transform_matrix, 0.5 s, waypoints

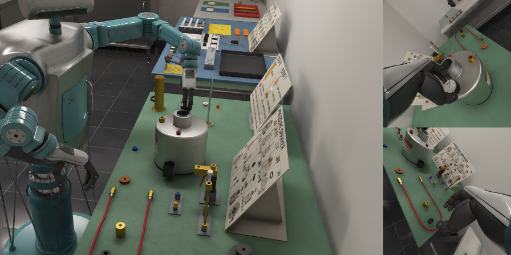R 329 -416 236, 0 0 -100, 87 50 0, 40, tips 15 19 124, 21 74 125, 4 74 125. L 504 199 211, 0 0 -100, -31 95 1, 35, tips 16 -22 124, 24 -72 126, 6 -72 125. Base. Camera 723 -1173 868, -12 87 -48, 98 17 6
right matrix: -0.500 0.866 0.000 0.329 0.866 0.500 0.001 -0.416 0.001 0.000 -1.000 0.236; gripper: 0.040; thumb: 0.015 0.019 0.124; index: 0.021 0.074 0.125; middle: 0.004 0.074 0.125
left matrix: -0.950 -0.311 -0.003 0.504 -0.311 0.950 0.005 0.199 0.001 0.005 -1.000 0.211; gripper: 0.035; thumb: 0.016 -0.022 0.124; index: 0.024 -0.072 0.126; middle: 0.006 -0.072 0.125
base: 0.000 0.000 0.000

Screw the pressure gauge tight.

right matrix: -0.500 0.866 0.000 0.330 0.866 0.500 0.000 -0.417 0.000 0.001 -1.000 0.237; thumb: 0.015 0.020 0.124; middle: 0.004 0.075 0.125
left matrix: -0.717 0.698 -0.001 0.503 0.698 0.717 0.001 0.199 0.001 0.000 -1.000 0.211; gripper: 0.021; thumb: 0.016 -0.031 0.122; index: 0.023 -0.064 0.124; middle: 0.006 -0.065 0.123
base: 0.000 0.001 0.000
